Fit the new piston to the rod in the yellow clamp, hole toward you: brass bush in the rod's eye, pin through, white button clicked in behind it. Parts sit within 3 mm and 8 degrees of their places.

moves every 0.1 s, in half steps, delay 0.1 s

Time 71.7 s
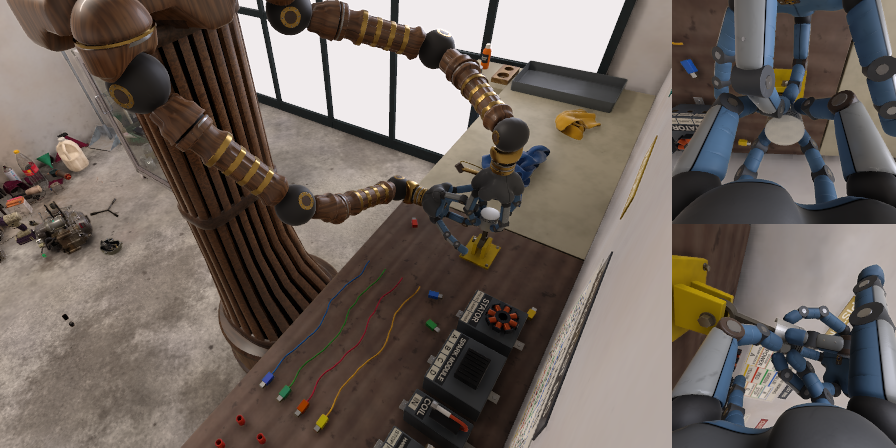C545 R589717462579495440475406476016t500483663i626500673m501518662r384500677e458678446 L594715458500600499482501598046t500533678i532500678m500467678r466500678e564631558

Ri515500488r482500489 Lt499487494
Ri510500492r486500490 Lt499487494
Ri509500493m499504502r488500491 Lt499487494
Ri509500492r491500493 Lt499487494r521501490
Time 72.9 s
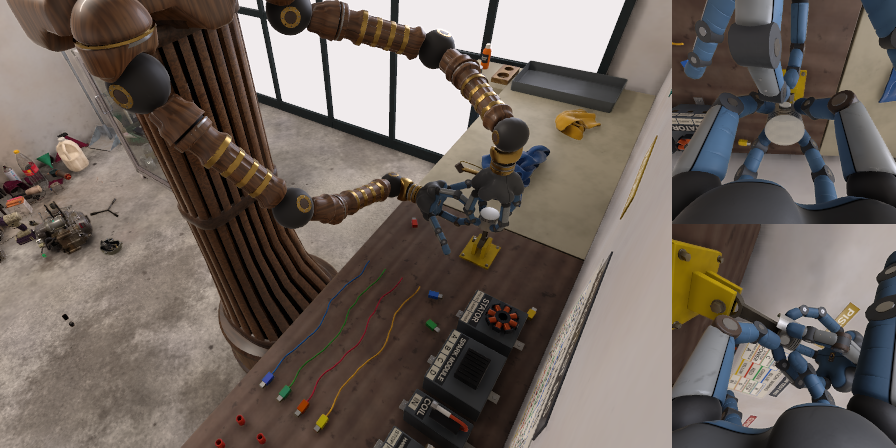C545 R585717465579497439484403484023t500479662i644500659m500522664r356500659e456679444 L594715458500600499482501598046t500533678i532500678m500467678r466500678e564631558

R479498515478500521500 Lt499487494m500517492
R482498512483502517500m500499500 Lt499487494
R488498506490502510500 Lt499487494
R493498503496500505500i503500497 Lt499487494
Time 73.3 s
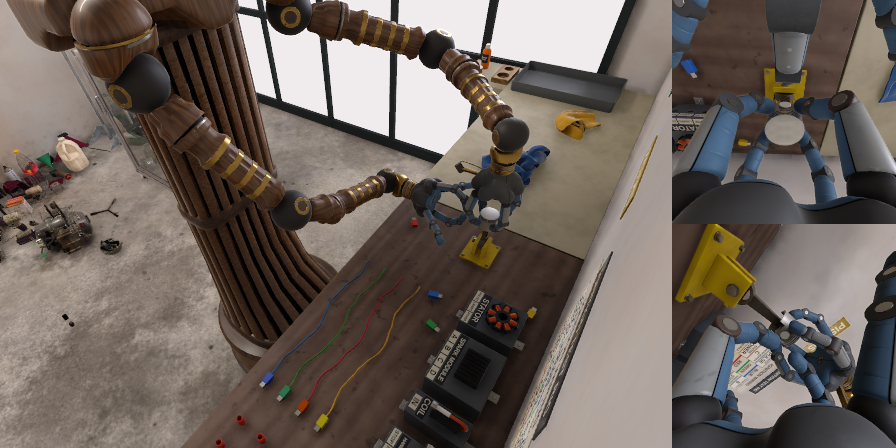C545 R581717468579500439499400499022t500479662i644500660m500521663r356500659e455680443 L594715458500600499482501598046t500533678i532500678m500467678r466500678e564631558

Lt499487494
Lt499487494
Lt499487494
Lt499487494i486500494
Lt499487494
R497496498 Lt499487494
Lt499487494
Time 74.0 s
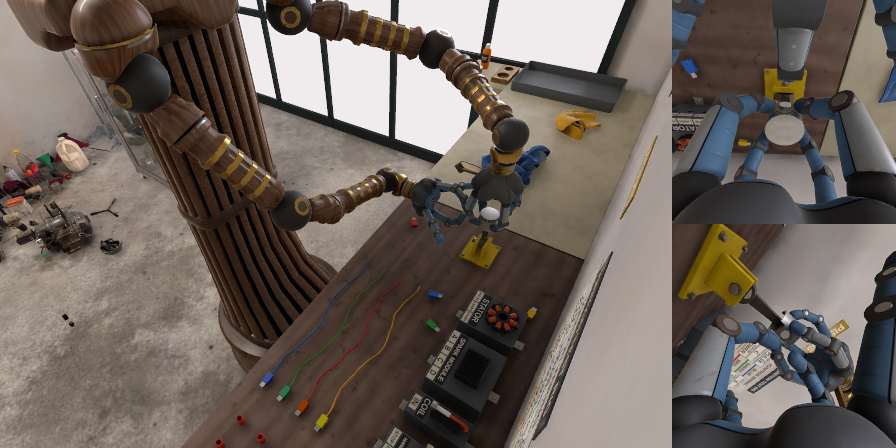C545 R581717468580501439501400500022t500479662i644500660m500521663r356500659e455680443 L594715458500600499482501598046t500533678i532500678m500467678r466500678e564631558

R496496499 Lt499487494
Lt499487494
Lt499487494
Rt500500501i503500497 Lt499487494
Rt500508503i490501508m500500506r511501509 Lt499487494
Rt500524505i453502527m499505517r544502526 Lt499487494
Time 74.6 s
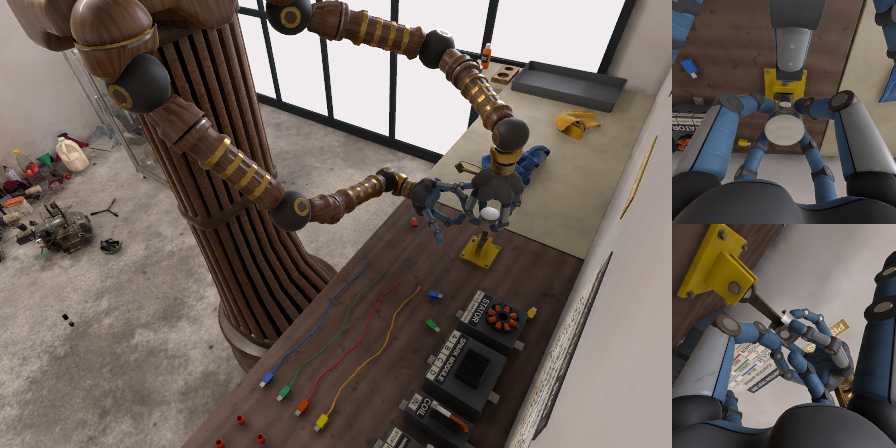C545 R581717468580501439501400500022t500479663i644500660m500521663r356500659e454681443 L594715458500600499482501598046t500533678i532500678m500467678r466500678e564631558

Rt500540500i421504530m499507522r579503531 Lt499487494m499517492
Rt500539493i413504519m499507517r589503521 Lt499487494
Rt500526490i442503506r564502507 Lt499487494
Rt500508495i470501499m500502503r532501500 Lt499487494
